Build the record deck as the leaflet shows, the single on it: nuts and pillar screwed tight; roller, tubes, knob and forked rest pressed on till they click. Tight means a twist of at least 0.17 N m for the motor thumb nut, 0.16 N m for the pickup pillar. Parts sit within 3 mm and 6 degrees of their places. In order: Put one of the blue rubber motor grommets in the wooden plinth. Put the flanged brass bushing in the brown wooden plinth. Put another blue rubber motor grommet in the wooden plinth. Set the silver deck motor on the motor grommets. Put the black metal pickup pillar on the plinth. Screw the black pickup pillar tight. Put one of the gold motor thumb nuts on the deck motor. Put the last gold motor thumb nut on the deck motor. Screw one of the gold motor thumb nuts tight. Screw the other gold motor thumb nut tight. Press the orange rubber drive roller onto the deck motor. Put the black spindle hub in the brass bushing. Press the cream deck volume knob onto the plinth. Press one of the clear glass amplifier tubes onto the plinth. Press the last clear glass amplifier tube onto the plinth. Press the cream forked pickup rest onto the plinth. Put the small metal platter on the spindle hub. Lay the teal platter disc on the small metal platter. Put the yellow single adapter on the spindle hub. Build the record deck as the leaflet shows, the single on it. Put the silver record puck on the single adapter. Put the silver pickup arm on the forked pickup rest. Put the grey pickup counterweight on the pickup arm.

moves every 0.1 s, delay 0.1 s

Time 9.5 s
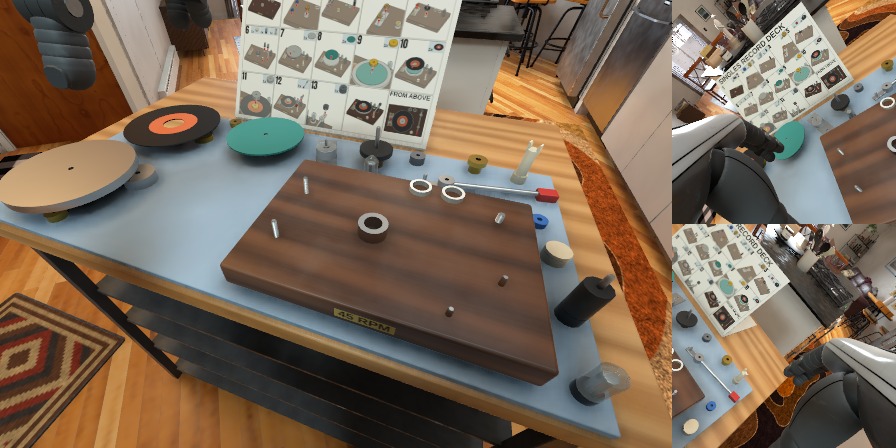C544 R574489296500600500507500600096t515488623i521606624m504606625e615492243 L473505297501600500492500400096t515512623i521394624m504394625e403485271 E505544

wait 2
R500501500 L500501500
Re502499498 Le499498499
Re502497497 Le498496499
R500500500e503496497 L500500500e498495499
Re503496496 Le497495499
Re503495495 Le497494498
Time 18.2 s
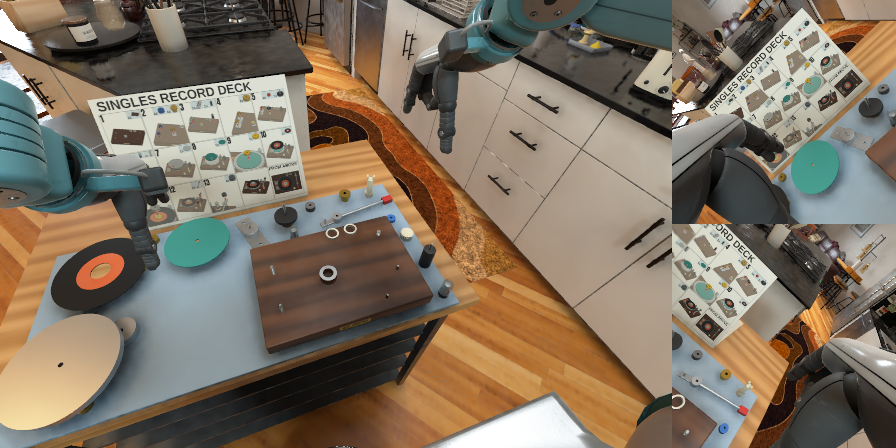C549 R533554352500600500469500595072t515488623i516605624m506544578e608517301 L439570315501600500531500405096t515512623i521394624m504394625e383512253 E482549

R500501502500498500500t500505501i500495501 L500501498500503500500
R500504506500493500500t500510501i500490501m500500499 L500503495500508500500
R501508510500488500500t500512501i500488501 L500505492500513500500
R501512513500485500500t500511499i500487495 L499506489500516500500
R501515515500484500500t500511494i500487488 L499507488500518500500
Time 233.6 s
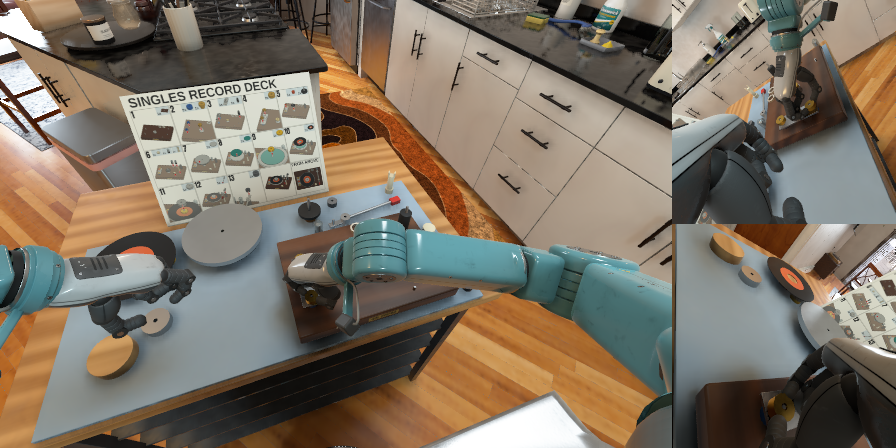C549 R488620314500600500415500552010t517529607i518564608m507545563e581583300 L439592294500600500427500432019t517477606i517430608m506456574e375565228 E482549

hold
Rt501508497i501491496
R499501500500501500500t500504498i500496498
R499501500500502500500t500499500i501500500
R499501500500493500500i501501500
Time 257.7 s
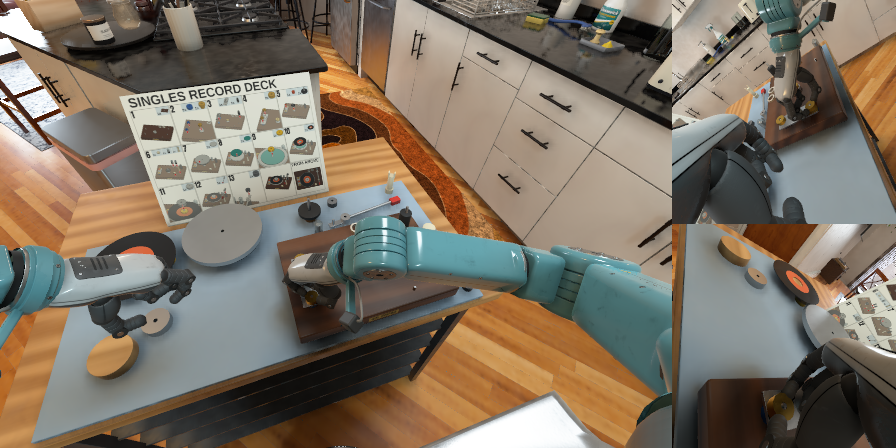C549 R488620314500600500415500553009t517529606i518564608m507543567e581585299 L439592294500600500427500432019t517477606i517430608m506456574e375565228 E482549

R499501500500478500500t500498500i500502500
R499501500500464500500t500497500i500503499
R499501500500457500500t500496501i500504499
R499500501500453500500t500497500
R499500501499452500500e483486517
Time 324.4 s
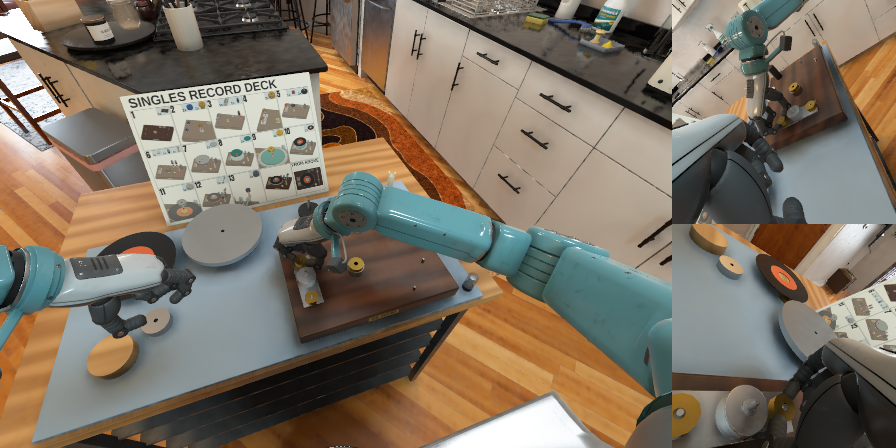C549 R481620334499600500408500538009t518529607i518564608m507543565e573580305 L439592294500600500427500432019t517477606i517430608m506456574e375565228 E482549

Rt501507497i502492497m500501499
R499501499501501500500t500502499i500497499
R499501499500500500500t500499500i500501500m500499501
R499501499500485499500t500498500
R499501500500468499500t500497500i500502500
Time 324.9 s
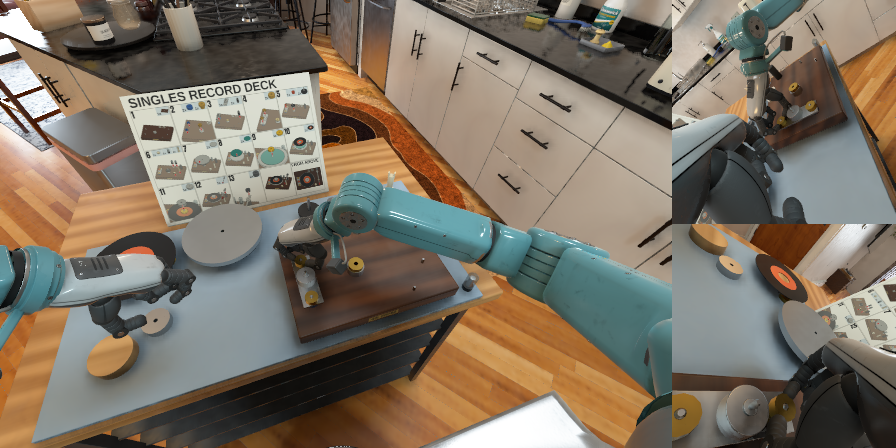C549 R481621334500600500405500530011t518528607i518564608m507543564e573580306 L439592294500600500427500432019t517477606i517430608m506456574e375565228 E482549

R499501501500456500500t500497500i500503500
R499500500499450500500t499496500i499505500
R499500499499447500500t499498500i499505500
R499500499500447500500t500503500i500499501m499500510
R499499499500450501500t500505500i500496501
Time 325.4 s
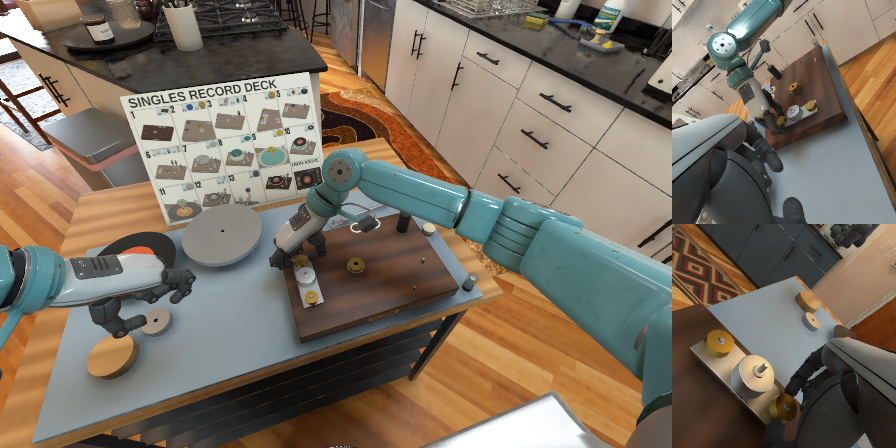C549 R481621334500600500417500444016t517525607i517569607m506543567e559572313 L439592294500600500427500432019t517477606i517430608m506456574e375565228 E482549

R499499499500457500500t501505500
R499500500500474500500i501495500m500501502
R499500500500492500500t500502498i501497498
R500500500501513499500t500507496i502493496m500500498
R501501501501531499500t500511494i502490494m500500497
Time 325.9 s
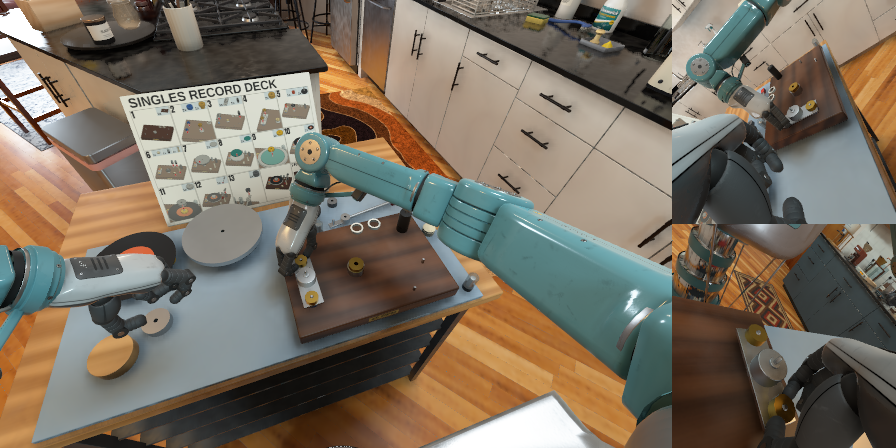C549 R481621334500600500440500420011t518528606i518564607m506543573e549569315 L439592294500600500427500432019t517477606i517430608m506456574e375565228 E482549

R501500501500544500500t500507497i500494497m500500497
R501500501500551500500t501507498i500494498m500500497
R501500501501552500500t501508497i501492497m500500497
R501501501500551500500t501510496i501490496m500500497
R501501500500548501500t502511495i502489495m501500497
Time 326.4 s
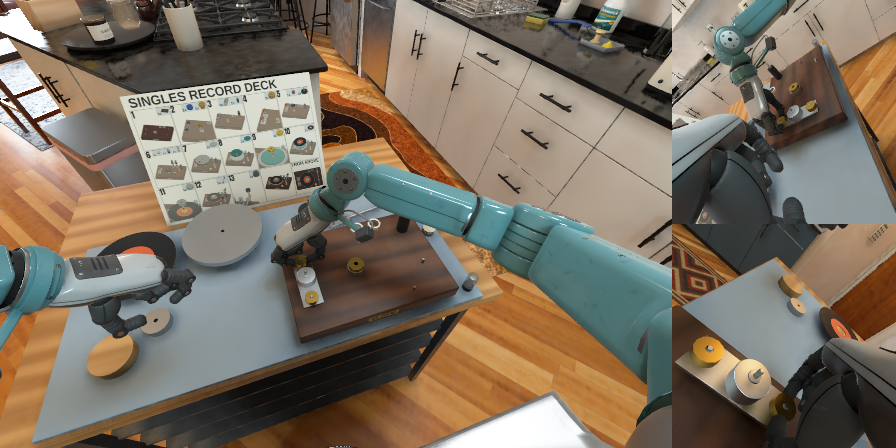C549 R481621334501600500400501497009t517529606i518564607m506543568e570576310 L439592294500600500427500432019t517477606i517430608m506456574e375565228 E482549

R500500499500543501500t502510496i502490496
R500500500500529501500t501504499i501496499m500500501
Rt500499500i500501500
R499501499500491500500t500498500
R499501499499471499500t500498500i499502499
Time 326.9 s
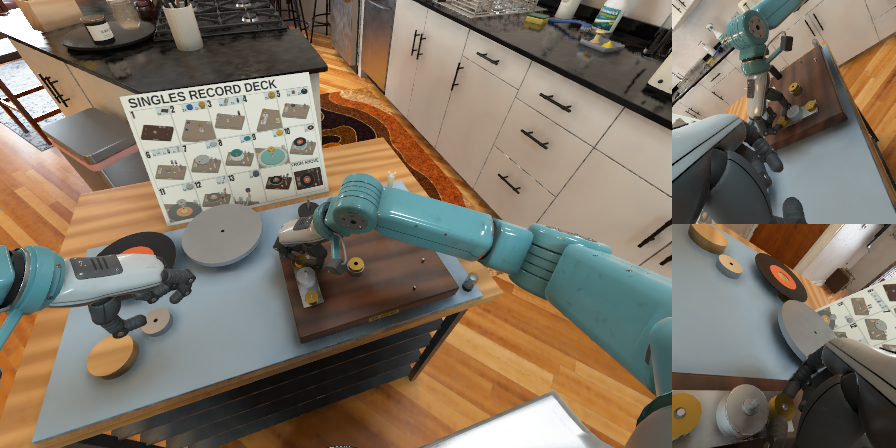C549 R481621334499600501406499533011t516528607i518565607m506543568e573579306 L439592294500600500427500432019t517477606i517430608m506456574e375565228 E482549

R499501500499458499500t500497500i499503500
R499500501499451500500t500497500i500503500
R499500500499447500500t500497500i500503500
R499500499499446500500t501501500i500500501m500500506
R499499499500449501500t501505500i500496501
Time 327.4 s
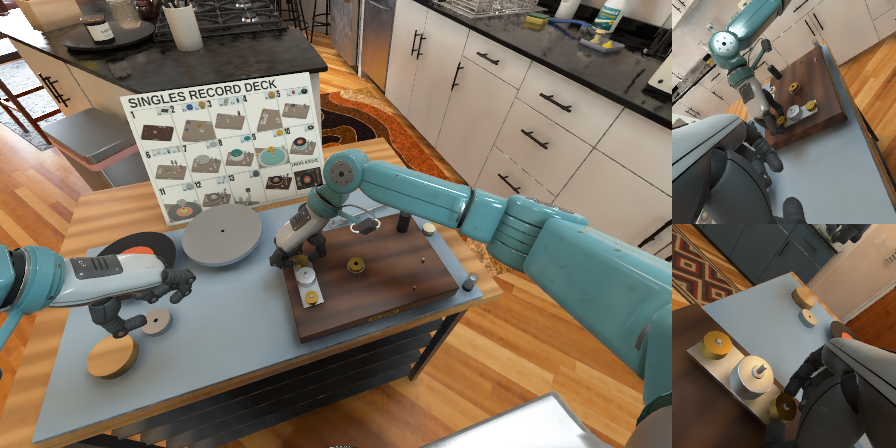C549 R481621334500600500415500447016t517525606i517568607m506543570e560571314 L439592294500600500427500432019t517477606i517430608m506456574e375565228 E482549

R499499499500455501500
R500500500500470500500t500504500i500495500
R500500500t500501499i501497499
R500500500501509499500t500507497i501493496m500500497
R500501501501528499500t501512494i502489493
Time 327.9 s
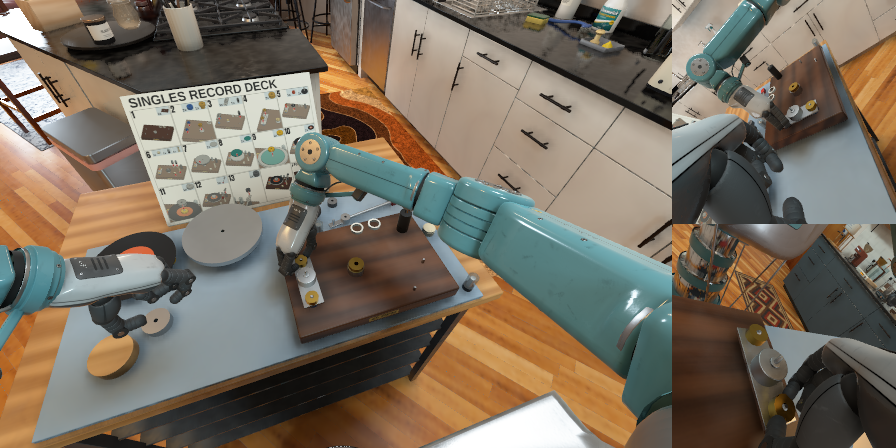C549 R481621334500600500441500419010t518529606i518563607m506543573e549568315 L439592294500600500427500432019t517477606i517430608m506456574e375565228 E482549

R501501501500542500500i502489494m500500497
R501501501500550500500t501514494i502487494m500500497
R502501501500552500500m500500497e544509490
R501501500500552500500t501512495m500500497
R501501499500548500500i502488495m500500497e522518484
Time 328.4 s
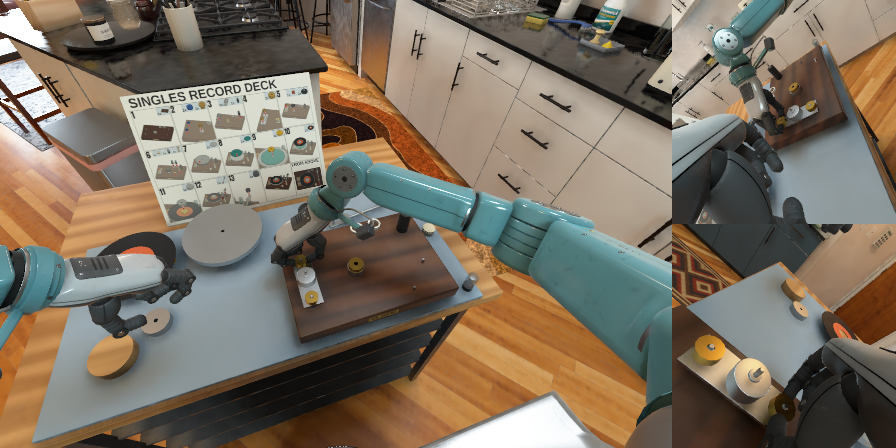C549 R481621334501600500400501494009t518530606i518563607m506543568e570574311 L439592294500600500427500432019t517477606i517430608m506456574e375565228 E482549

R501501499500544501500t501511495i502489495m500500497
R501501500500532501500t500505498i501495498m500500499
R500501500500516500500t501500500i500500499m500500502
R499501500500495499500t500499500i500501500
R499501500500475499500t500498500i500502500
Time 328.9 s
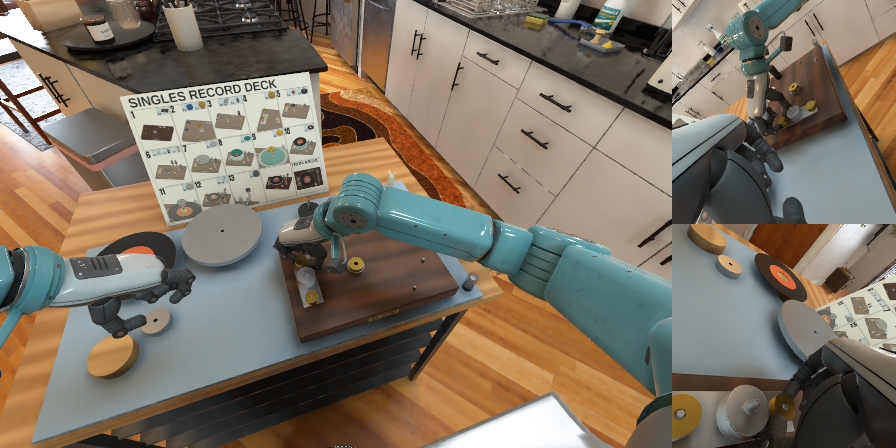C549 R481621334500600500406500534010t518529607i518564607m506543567e573579306 L439592294500600500427500432019t517477606i517430608m506456574e375565228 E482549

R499501500500460500500t500497500i500502500
R499501500500452500500t499496500i499504500
R499500500500448500500t499495500i499504500
R499500500499446500500i499504500
R499500499499448500500t500505500i500496501m500500506
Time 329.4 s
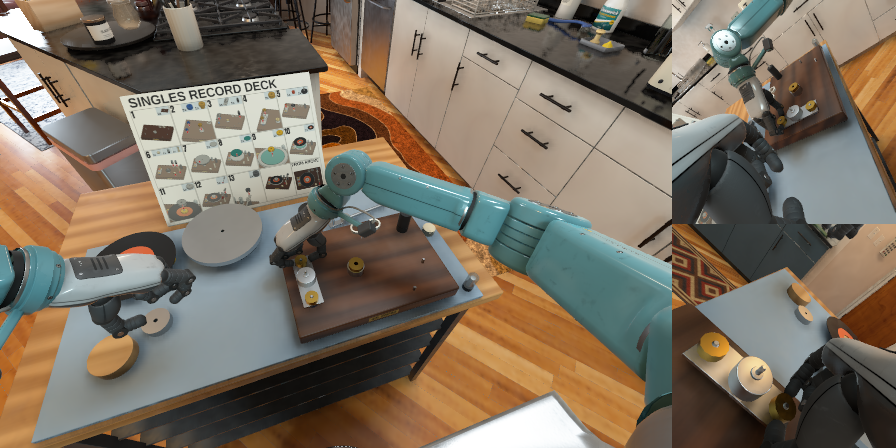C549 R481621334500600500408500460018t517524607i517568607m506544568e566573312 L439592294500600500427500432019t517477606i517430608m506456574e375565228 E482549

R499500499500453500500t500505500i500496501
R499500499500466500500i500496501
R500500499500484500500i500496500
R501500500501505500500t500503498i501495498
R501501501501525499500t501508496i502491495m500500497
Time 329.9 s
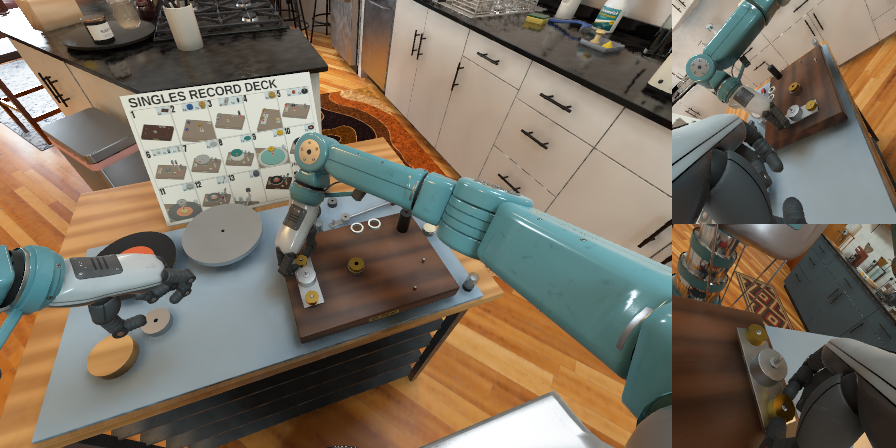C549 R481621334499600500443499418011t517528606i518564608m506543574e548568315 L439592294500600500427500432019t517477606i517430608m506456574e375565228 E482549

R501501501500540499500t502513494i503488493
R501500501500549500500t502512495m500500497
R502500501501552500500t502514494i502486493m500500497
R502501500500552500500m500500497
R502501499500550501500t501513495i501486494m500500497
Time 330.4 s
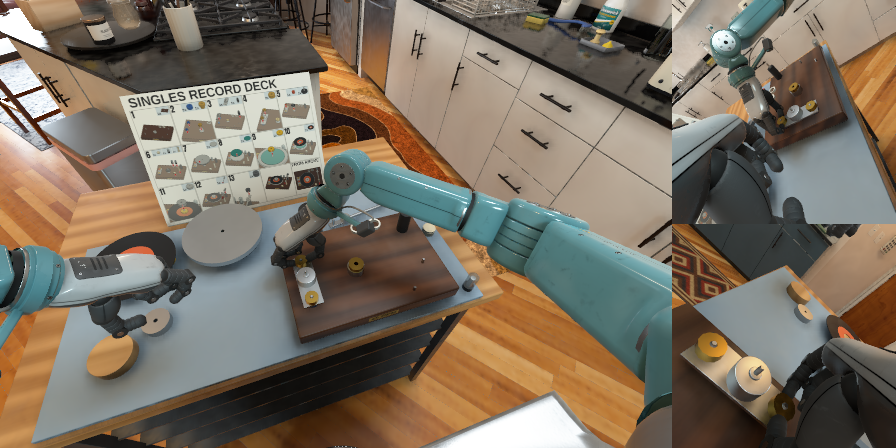C549 R481621334501600500401501489010t518529606i518564607m506544569e569575311 L439592294500600500427500432019t517477606i517430608m506456574e375565228 E482549

R501501499501546501500
R501501499501536501500t500507497i501492497
R500501500500520501500t500501499i500499499m500500501
R500501500500501501500t500499500i500501500
R499501500500480500500t501498500i500502500
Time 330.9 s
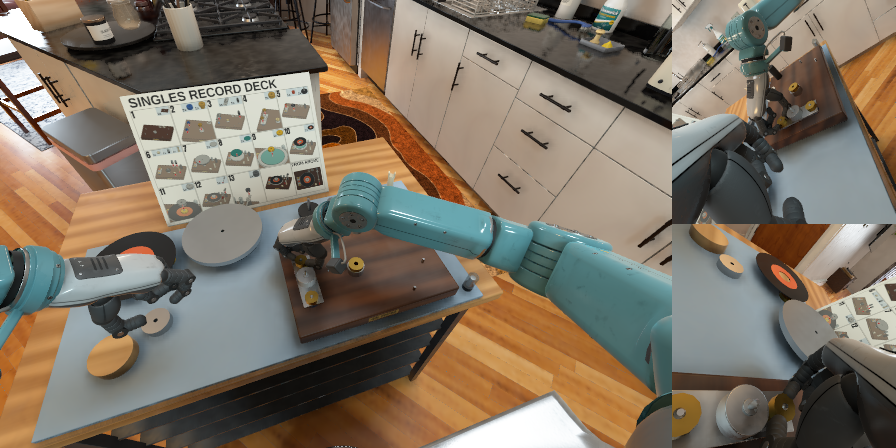C549 R481621334500600500407500536010t517529607i518564608m506543568e573579307 L439592294500600500427500432019t517477606i517430608m506456574e375565228 E482549

R499501499500464499500t500497500i500502500
R499501500499454500500t500497500i500503500
R499500500499452500500t500501500i500500501m500500506
R499500500500455501500t500507498i500495499m500500505
R499500499500466501500t501512496i502489496m500500501
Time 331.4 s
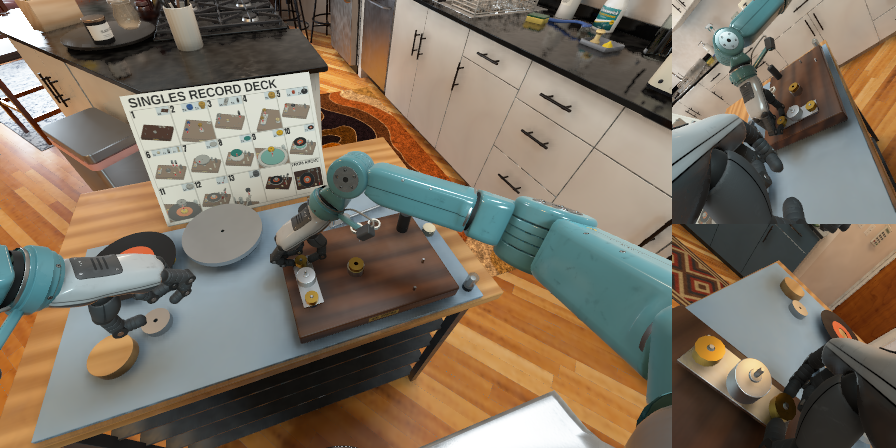C549 R481621334500600500408500461011t518528606i518565607m506543572e564572313 L439592294500600500427500432019t517477606i517430608m506456574e375565228 E482549

R499500499500483500500t501515494i502487494m500500497
R500500500500502500500
R500500500501521500500m500500497
R500500500501536499500i503487493m500500497
R501501500500545499500m500500497
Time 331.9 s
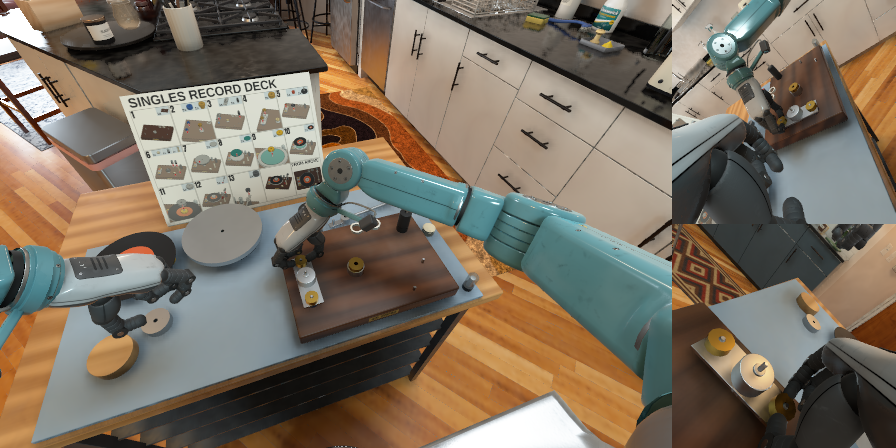C549 R481621334500600501404501474009t518530606i518564607m506543568e567573312 L439592294500600500427500432019t517477606i517430608m506456574e375565228 E482549

R501501500500547500500i502487494m500500497
R501501499500544501500
R500500500500534501500t501512494i502488494m500501497
R500500500501517501500
R499500500501505500500t501511495i502489495
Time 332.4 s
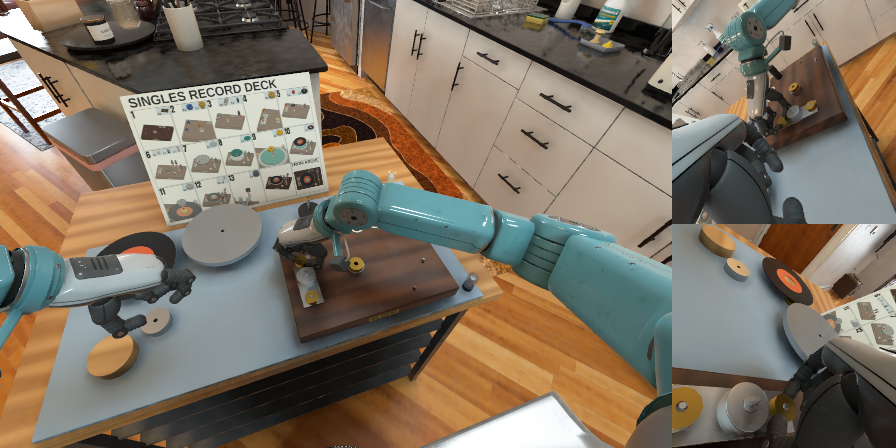C549 R482621334500600500407500537010t517530606i518564608m506544564e574577308 L439592294500600500427500432019t517477606i517430608m506456574e375565228 E482549

Rm500501499
hold
R500500501500501500500t501506497i501494497
R500500501500502500500t500501500i500499500m500499500
R499500500500495500500t500499500i500501500
R499501500500479500500t500498500i500502500
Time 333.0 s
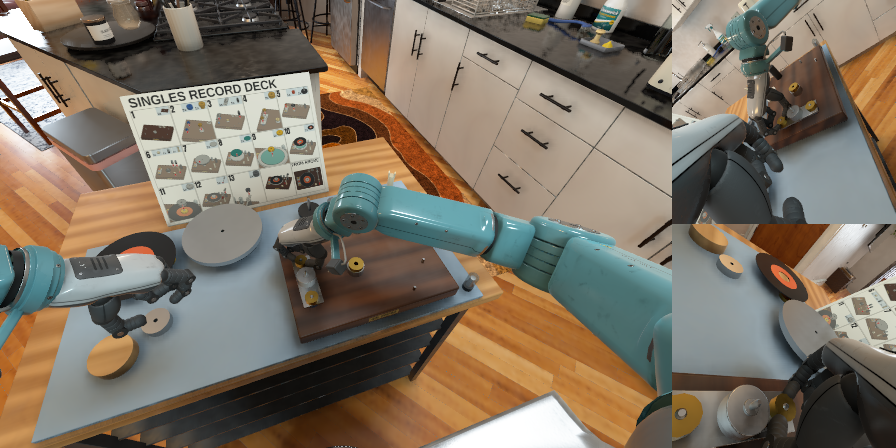C549 R481621334500600500408500538010t517529607i518564608m506545563e574577308 L439592294500600500427500432019t517477606i517430608m506456574e375565228 E482549

R499501500500465500500t500497500i500503500
R499501501499455500500t500497500i500503500
R499501500499450500500t500496500i500504500
R499500500500449500500i500504501
R499500499500451500500t501505500i500496501m500499512
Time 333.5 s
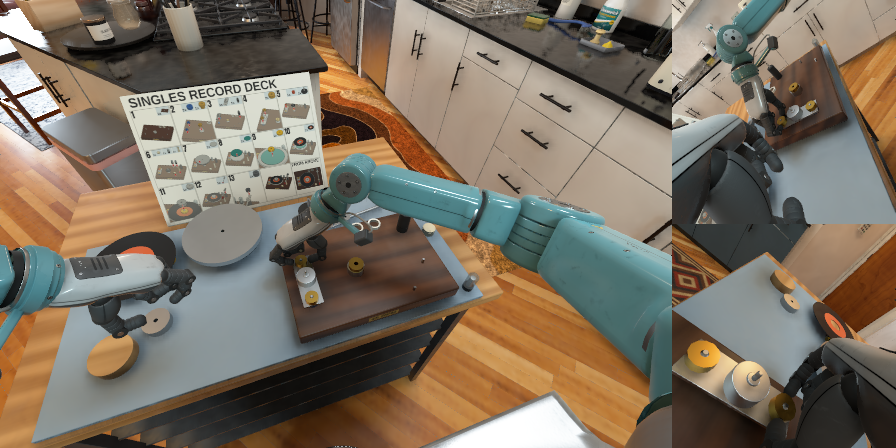C549 R481621334500600500406500466017t517525606i518568607m506544563e564570314 L439592294500600500427500432019t517477606i517430608m506456574e375565228 E482549

R499500499500455500500t500505500i499496501
R500500499500467500500i500495500
R500500499500484500500t500499500i500499500m500501502
Rt500503498i501496498m500501499
Rt500509496i502491495m500500497
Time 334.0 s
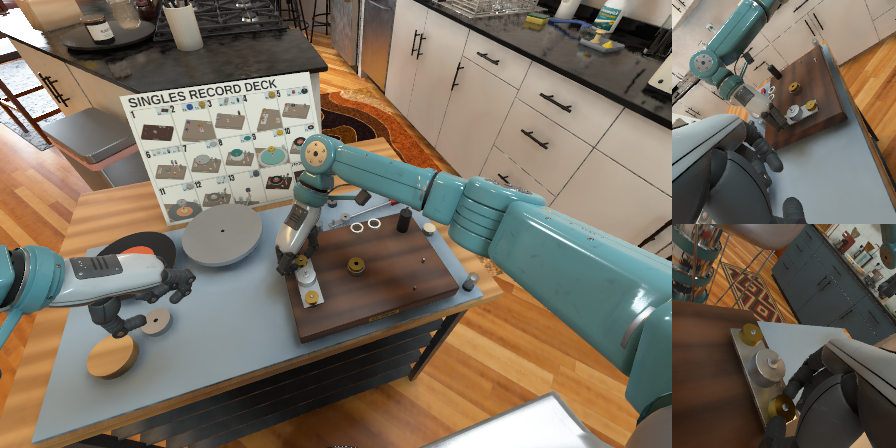C549 R481621334499600500439499421012t518527607i518565608m506543574e550567316 L439592294500600500427500432019t517477606i517430608m506456574e375565228 E482549

R500500501500505500500t500513494i502487493m500500497
R500500501500517500500i502488494m500500497
R500500501501528500500t501513495i502488495m500500497
R500500501501534500500t502511496i502489496m500500497
R500500501500538500500t502507498i501493498m500500497
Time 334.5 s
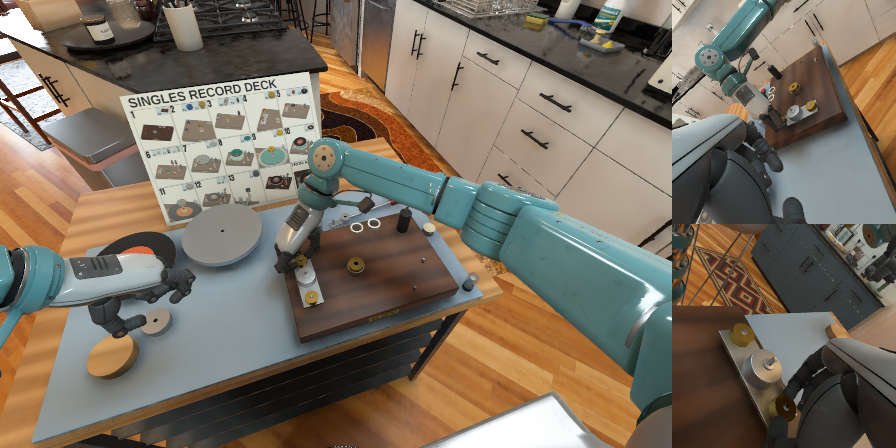C549 R481621334500600501419500441009t516529606i518563607m507544569e560570314 L439592294500600500427500432019t517477606i517430608m506456574e375565228 E482549

R501501501499539500500t502505497i501495498m500500497
R501501500499539500500t502505497m500500497
R501501500500539500500m500500497
R501501500500538500500m500500497
R501501500500534500500t503506497i501493497m500501498
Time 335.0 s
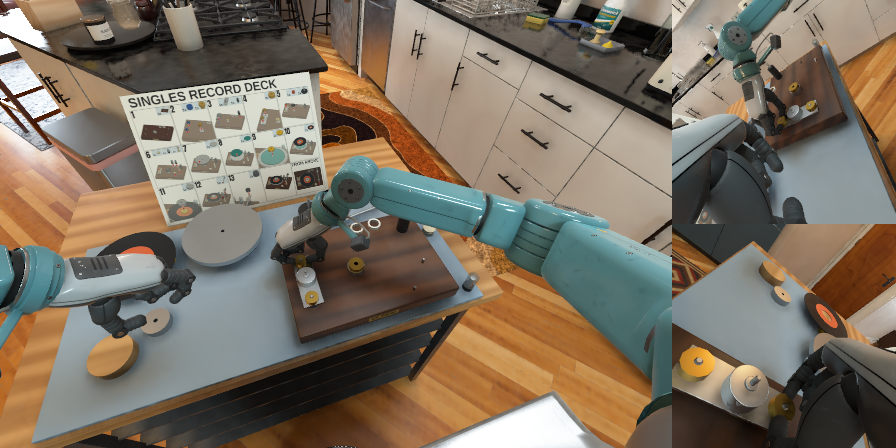C549 R481621334500600500400500509009t516530606i518564608m507544565e573574310 L439592294500600500427500432019t517477606i517430608m506456574e375565228 E482549

R500500500500526500500i501492497
R500500501500513500500t503507496i501491496
R500501501500504500500t503509496i501490496
hold
hold
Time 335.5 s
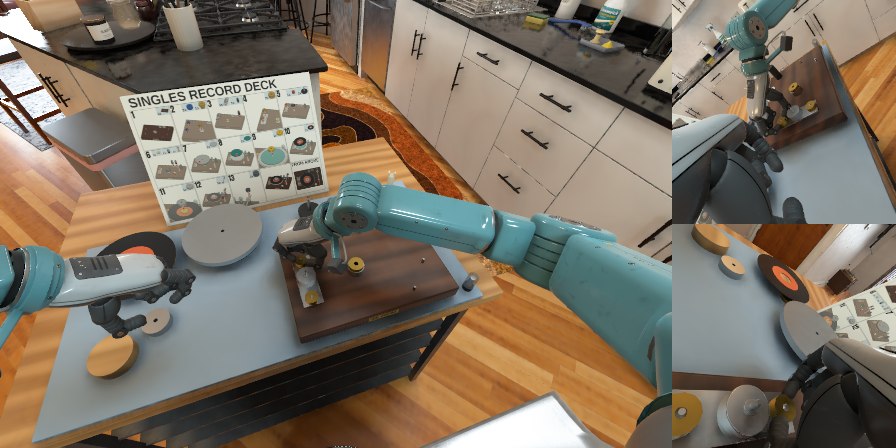C549 R481621334500600501407499537010t516530606i518564608m507545563e574576308 L439592294500600500427500432019t517477606i517430608m506456574e375565228 E482549

Rt502505498i500494498
Rt500501500i500499500
R500501501t500499500i500501500
Rt500498500i500502500
Rt500497500i500503500
Rt500497500i500503500
Rt500496500i500505500
Rt500498500i500505500
hold
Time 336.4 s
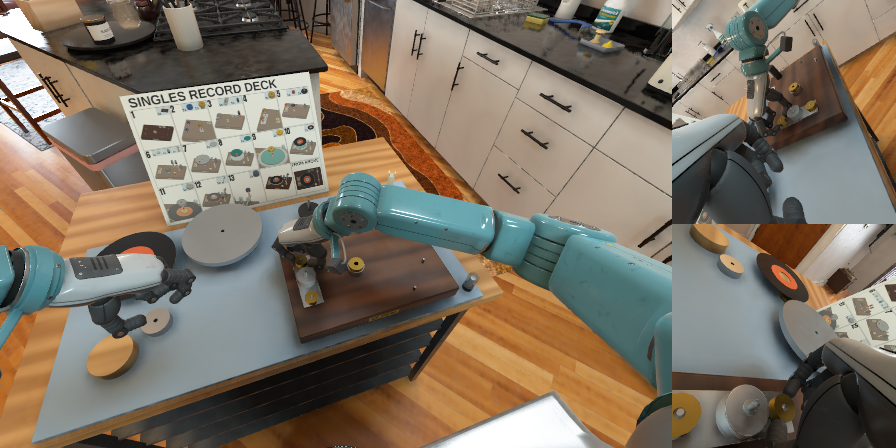C549 R481621334500600500407500538017t516525607i518568607m507545563e574576308 L439592294500600500427500432019t517477606i517430608m506456574e375565228 E482549

hold
R500500500500495500500i499501501
R500500500500485500500
R500500500500476500500
R500501500499470500500
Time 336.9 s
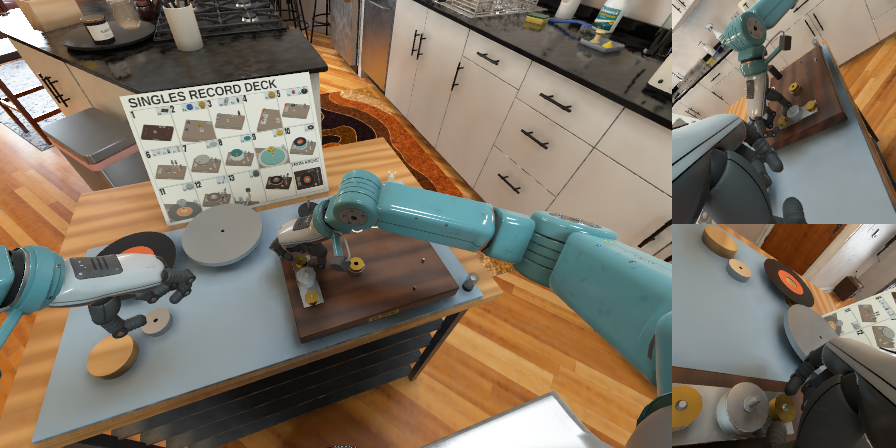C549 R481621334500600501403500524019t516524607i517571608m507545563e574574310 L439592294500600500427500432019t517477606i517430608m506456574e375565228 E482549

R499501500499467500500i500499500
R499501500500466500500
R499500500500467500500
R499500499500470500500i501499500
R499499500500478501500m500500501
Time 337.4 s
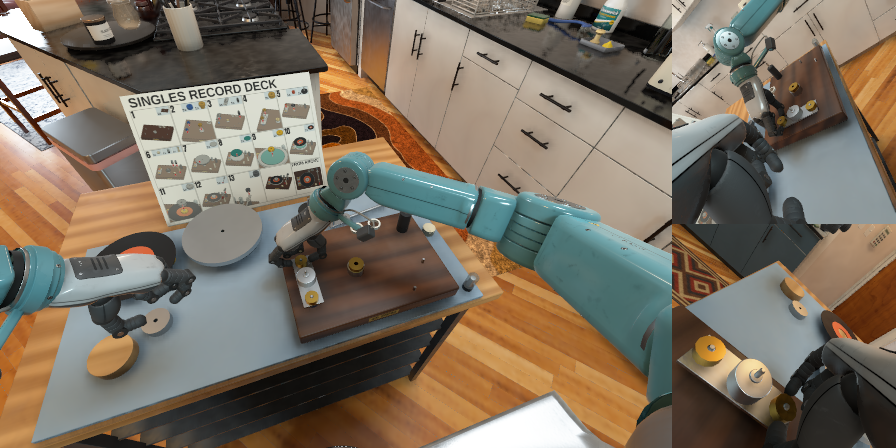C549 R481621334500600500406500465018t516524607i517570608m507545563e564570314 L439592294500600500427500432019t517477606i517430608m506456574e375565228 E482549

R500499500500489500500i500499500m500499504
R500500500i499500500m500499505
R500501500500500500500t501500500m500500506
R500500500m500500506
hold
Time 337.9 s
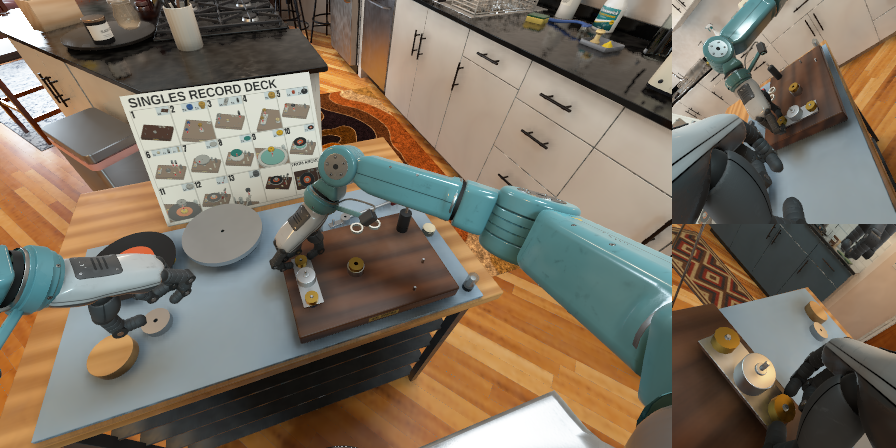C549 R481621334499600500413499452017t516524607i517569608m507544569e562570314 L439592294500600500427500432019t517477606i517430608m506456574e375565228 E482549

R501500500m500500503
Rt501502500i500498500m500500502
Rt501505500i500499500
hold
hold
Rt499498499i500498499
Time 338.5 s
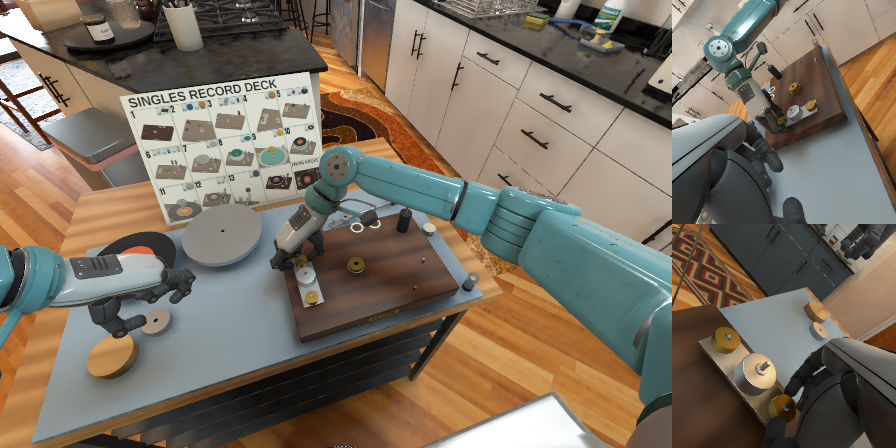C549 R481621334499600500412499452013t517528607i517570608m507544574e562570314 L439592294500600500427500432019t517477606i517430608m506456574e375565228 E482549

Rt500504497i501491496m500500499
Rt501513494i503484493m500500497
Rt502519491i504479489
R501500501m500500497
Rt502519491i503482491m500500497
Rm500500497
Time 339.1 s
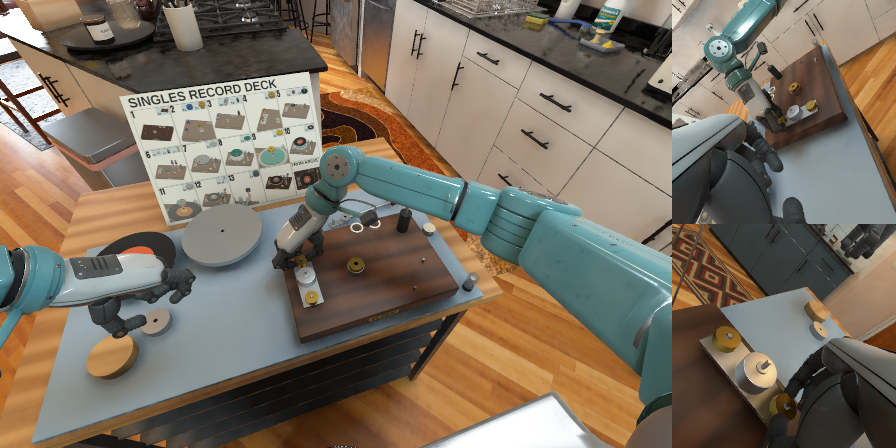C549 R481621334499600500412500452009t517530605i518564606m507544570e562570314 L439592294500600500427500432019t517477606i517430608m506456574e375565228 E482549

Rt501520490i501481490m500500497
R501501498500500500500i496482489m500500497
R500501498500505500500
R499501500500511500500t505519489i499481488m500500497
R499501502500516500500e513499499
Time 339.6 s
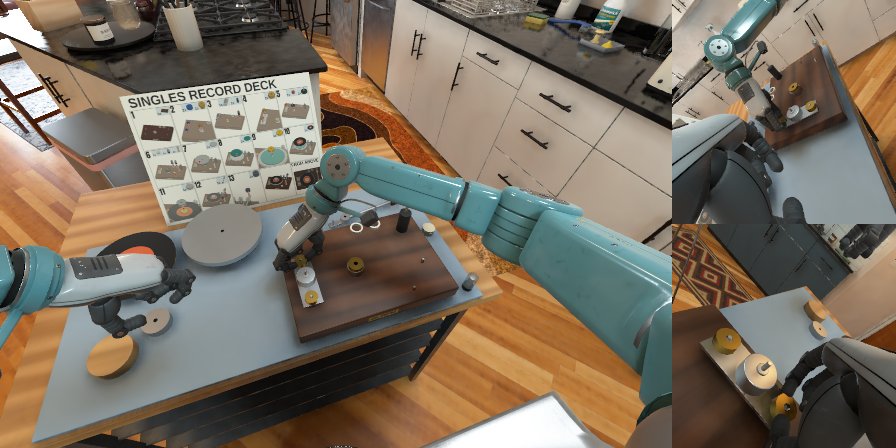C549 R481621334500600500410500456008t514531606i518564608m507544566e564570314 L439592294500600500427500432019t517477606i517430608m506456574e375565228 E482549

R499501503500518500500
R499501503501519500500t507520489m500501499
R499501503501520500500
R500501503500521501500
R500501503500520501500
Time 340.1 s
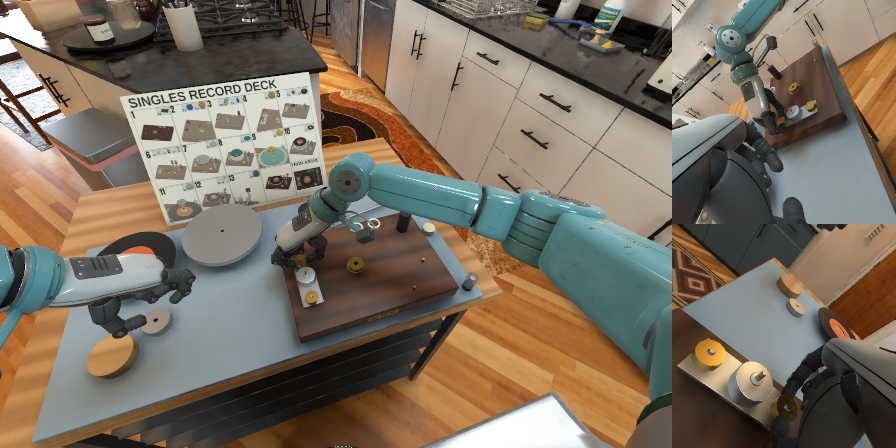C549 R481621334500600500401500487009t515531606i519564608m507545563e571571312 L439592294500600500427500432019t517477606i517430608m506456574e375565228 E482549

R500501503500519500500
R500501503500517500500
R500501503500511500500
hold
hold
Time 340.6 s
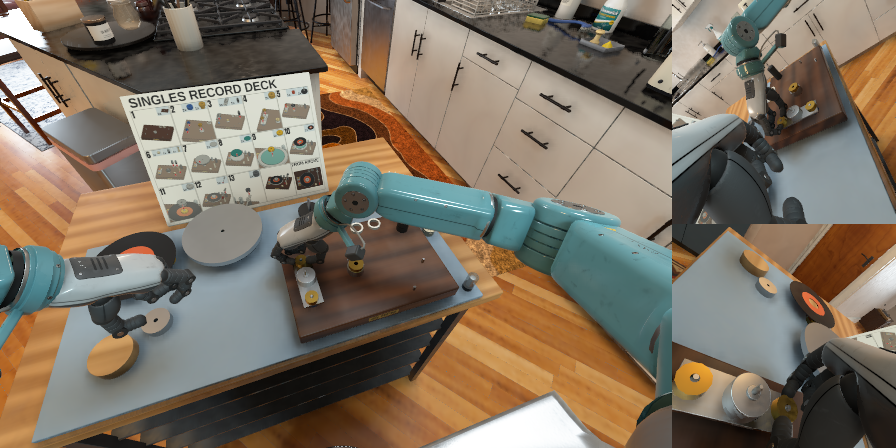C549 R481621334499600500401499511009t513531606i519564608m507545563e574572311 L439592294500600500427500432019t517477606i517430608m506456574e375565228 E482549

R500501503500505500500
R500501504500509500500
R500501504501511500500t510520489
R500501504501510500500
R500501504500507500500
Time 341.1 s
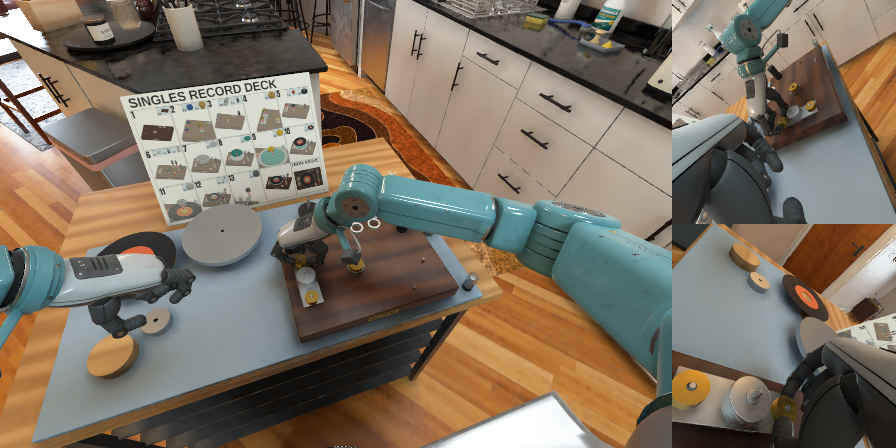C549 R481620334499600500402499520009t513531606i519564608m507545563e574573310 L439592294500600500427500432019t517477606i517430608m506456574e375565228 E482549

hold
hold
Rt508516493i501485492
Rt503506498i500495498
Rt500499500i501500500
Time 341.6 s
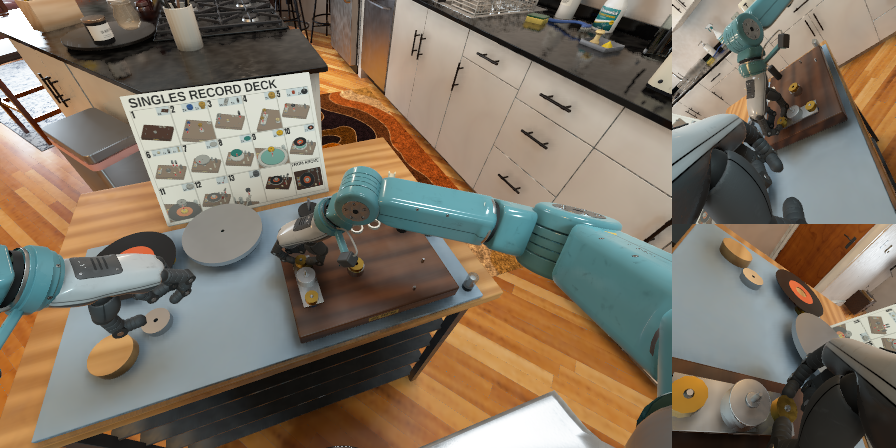C549 R481620334499600500403499523010t513530606i518564608m507545563e574573310 L439592294500600500427500432019t517477606i517430608m506456574e375565228 E482549

Rt500499500i501501500
Rt499498500i500503500
Rt499497500i500503500
Rt499496500i500505500
hold
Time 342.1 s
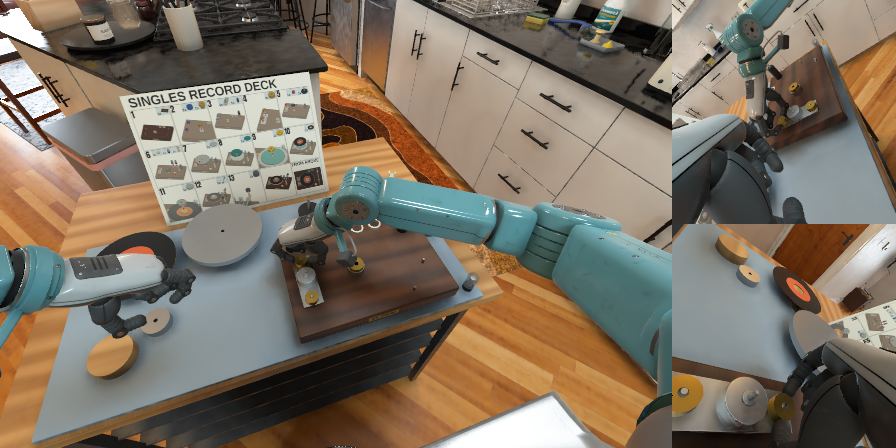C549 R481621334499600500403499525015t512526606i519568608m507545563e574573310 L439592294500600500427500432019t517477606i517430608m506456574e375565228 E482549

Ri500503500
Ri500502500
hold
Ri499500500
Ri500499500
hold
Ri500499500
hold
Lt500502504i500496506m500500505
Lt501511513i501486515m499495523
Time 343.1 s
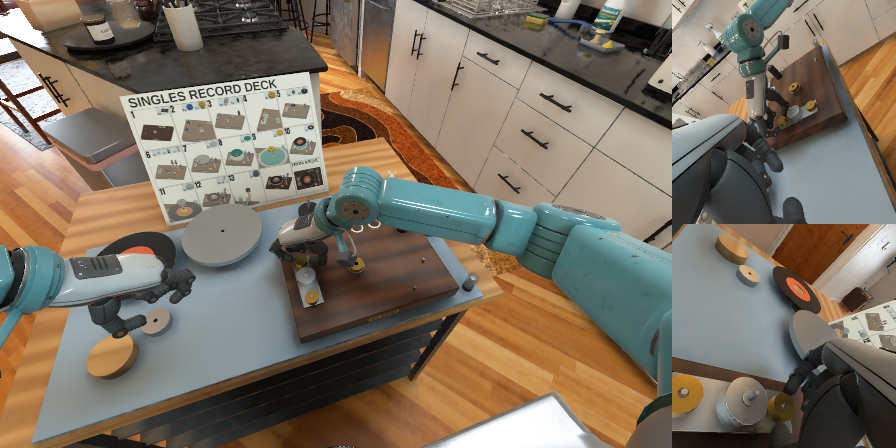C549 R481621334499600500403499525018t512525606i519570607m507545563e574573310 L439592294500600500427500432020t517477607i517428610m506456575e375565228 E482549

Lt502524517i503474516m498472544
Lt498531511i504474509m498449542
Lt498523503i506482501m500451525
Lt498511499i505492499m503465506
Lt499504499m502482500
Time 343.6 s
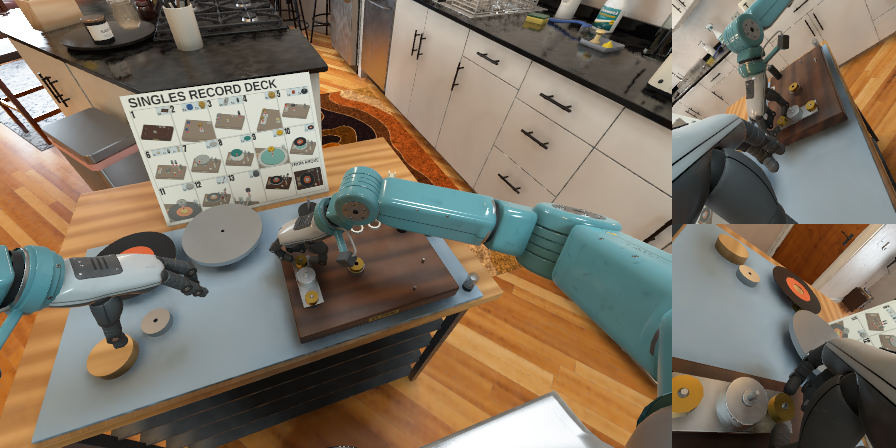C549 R481621334499600500403499525018t512525606i519570607m507545563e574573310 L439592294500600500427500432096t516510623i523396625m505402626e375565228 E482549

hold
hold
hold
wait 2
R502491500t501497500i499502500m500499504 L495502508500494500500t500499500i500501500m500502500
R505482501t503497500m500500506 L490503517500488500500
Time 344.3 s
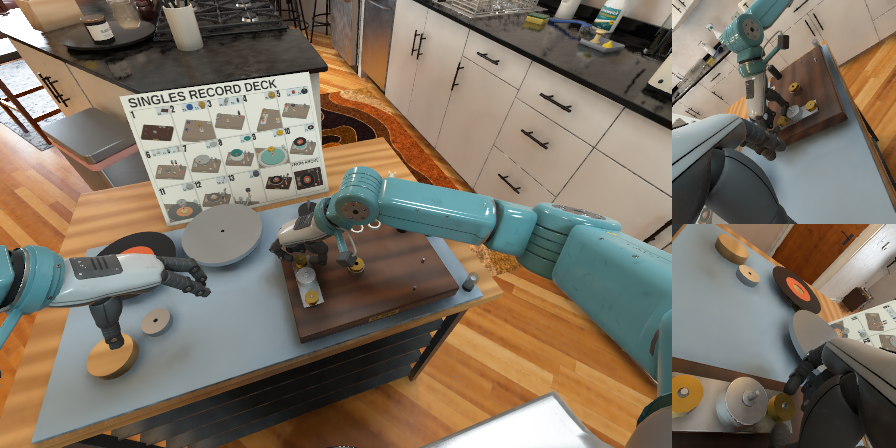C549 R482619334499600500403499525018t512524606i518570607m507544564e575573310 L438592296500600500429500429096t515512623i524395624m506394625e375565228 E482549

R515477504500499500500t504498500i499502500m500500506 L488505523500484500500
R526476506m500500506 L487505526500482500500
R537476508500498500500i499500500m500499505 L486506526500481500500
R544479510 L485506526501481500500
R548482511500498499500 L485506526501481501500
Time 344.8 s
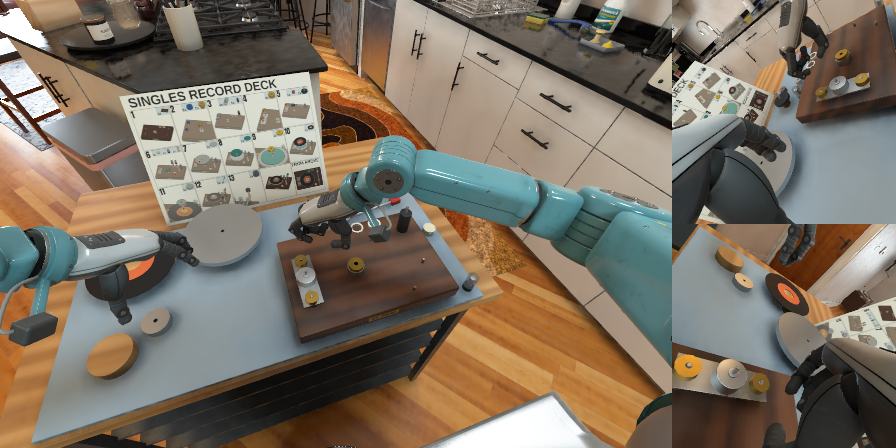C549 R497607338499600501403499523020t516522606i517572607m507543573e588565309 L430596309501600500456500410096t515511623i524395624m506395625e377568232 E482549

R548485511499498499500 L486506527500481501500
R549487511499498500500m500500501e534480486 L486507527500481500500
R549488512499498500500e532480484 L485508526501481500500
R549489512500498500500 L485508526501481501500
R549490512500498500500 L486508527501481501500
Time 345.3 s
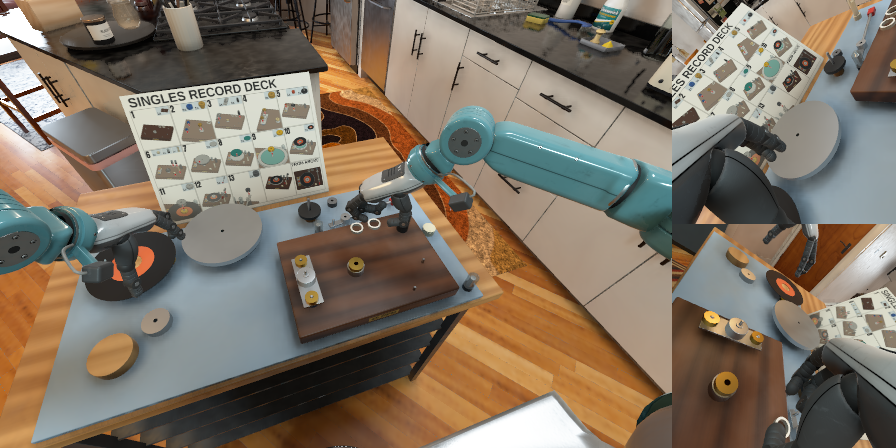C549 R521600344499600500402499519020t516522606i517572607m507543574e603557303 L423599322501600500487500401096t515511623i524395624m506395625e381570238 E482549

R550491511500498500500 L486509527500481501500
R550491512499498499500 L485510527500481500500
R550491512499498499500 L485511526501481500500
R549492511500498500500 L485511527501481501500
R546493510500498500500 L486513527501481501500
